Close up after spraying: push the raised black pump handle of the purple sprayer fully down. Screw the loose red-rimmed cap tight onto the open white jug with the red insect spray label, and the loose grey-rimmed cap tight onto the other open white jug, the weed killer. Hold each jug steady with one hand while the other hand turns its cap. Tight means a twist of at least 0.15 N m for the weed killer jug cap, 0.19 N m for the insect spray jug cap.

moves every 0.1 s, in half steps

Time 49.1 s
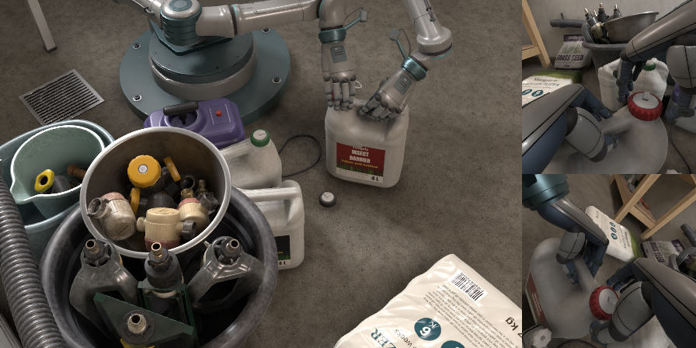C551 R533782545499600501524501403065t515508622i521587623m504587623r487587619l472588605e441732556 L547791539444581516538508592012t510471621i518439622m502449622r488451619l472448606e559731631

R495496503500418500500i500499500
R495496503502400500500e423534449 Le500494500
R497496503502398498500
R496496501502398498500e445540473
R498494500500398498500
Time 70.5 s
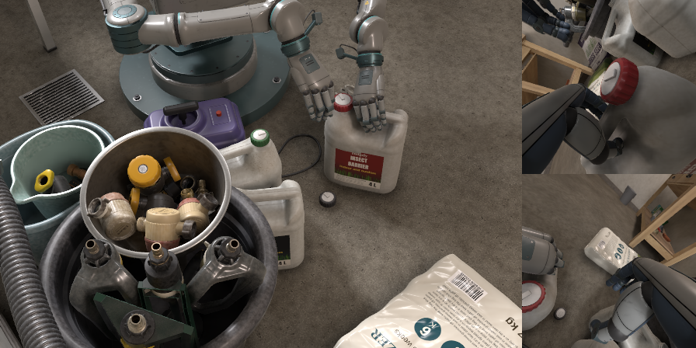C551 R516767522500600500557500418060t515511622i521585623m504587623r488585619l472586605e414725542 L551799536530592474538514592034t514477622i521429623m504428623r488429620l472428607e560719646

Rt500509499i500496500m500497500 Lt501496500i500506500m500506500r500506500l500508500
Rt500497500i500501500m500499500 Lt500496500i500506500m500506500r500506500
Rt500506500i500496500m500498500 Lt500496500i500506500m500505500r500506500l500506500
Rt500496501i500501500m500500501 Lt500496500i500506499m500506500r500506500l500504500
Rm500501500 Lt501495500i500506499m500506500r500506500l500504500
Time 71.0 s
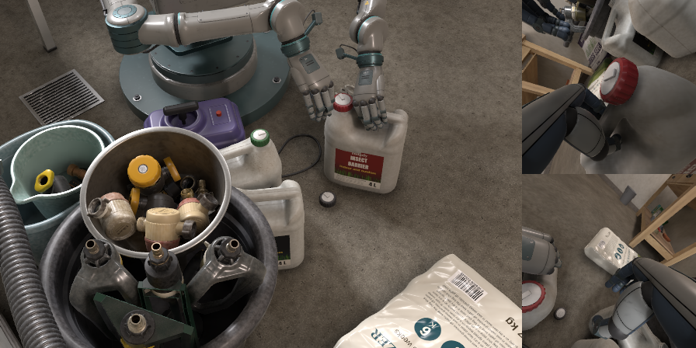C551 R516767522500600500557500418052t515516622i521582623m504583623r488585619l473585605e414725542 L551799536530592474538514592020t514472622i521438623m504436623r488438620l472437608e560719646

Rm500501500 Lt501495500m500506500r500506500
Lt500498500m500506500r500506500l500503500
Lt500501500i500504499m500506500r500506500l500503500
Lt500501500i500504499m500506500r500503500l500503500
Li500504499m500505500r500501499l500503500
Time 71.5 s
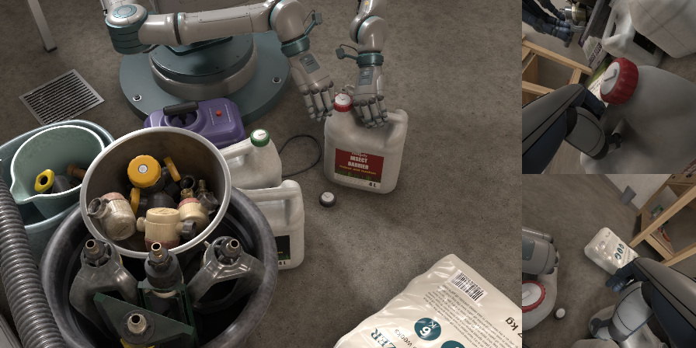C551 R516767522500600500557500418057t515512622i521583623m504584623r488585619l473585605e414725542 L551799536530592474538514592012t515471622i521444621m504446623r487445620l472442608e560719646

Lr500500499l500503500
Lt502482494i500506498m500504498r500504498l500505499
Lt504467485i499514495m501507495r501505498
Lt506458476i498521491m501511493r501507497
Lt506462478i498521490r501508497l502502499
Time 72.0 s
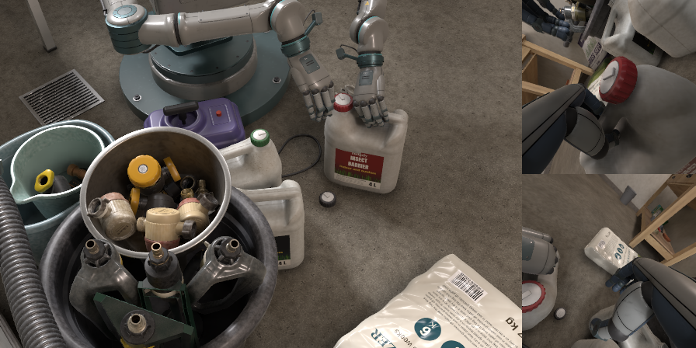C551 R516767522500600500557500418057t515512622i521583623m504584623r488585619l473585605e414725542 L551799536530592474538514591002t516465620i521446621m505451621r487445620l471446607e560719646

Lt505464480m500509495l502503499
L498496498500500500500t504465481l502499500
L498494498r502509496l502498500
L500480498
L502466498
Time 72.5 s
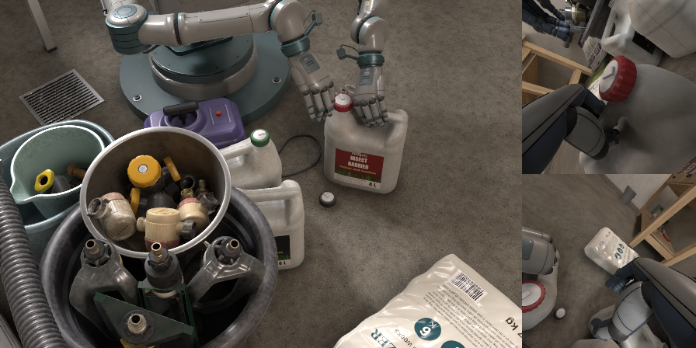C551 R516767522500600500557500418057t515512622i521583623m504584623r488585619l473585605e414725542 L551799536529592474538514591002t516465620i522446621m503450621r488445620l473444607e560718646

L514456489
L527448476t505463478i498520491r500506498l499497501
L542452466
L544446468
L545458470t502465480m502508495r501505498l500503500
